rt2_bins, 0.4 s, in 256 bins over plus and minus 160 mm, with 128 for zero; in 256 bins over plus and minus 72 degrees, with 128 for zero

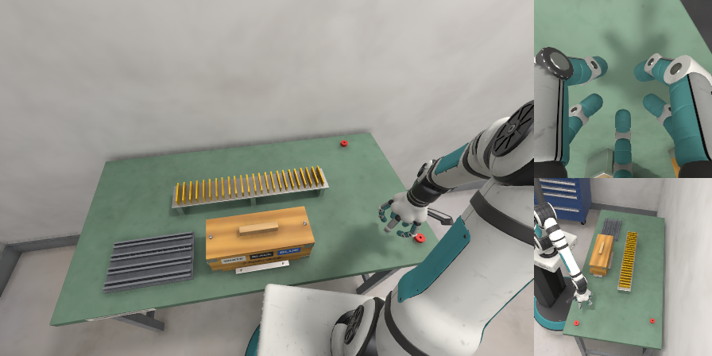R 433 -183 107, -1 1 -100, -14 99 1, 50, tips 0 -37 147, 30 -9 147, 18 25 147, -18 25 147, -29 -9 147. Base. Camera 16 195 826, 61 7 -79, 12 -99 0

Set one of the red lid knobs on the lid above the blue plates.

0 129 54 110 127 128 157 197 128 130 128 128 127 128 129 128 128 128 128 129 128 128 129 128 128 128
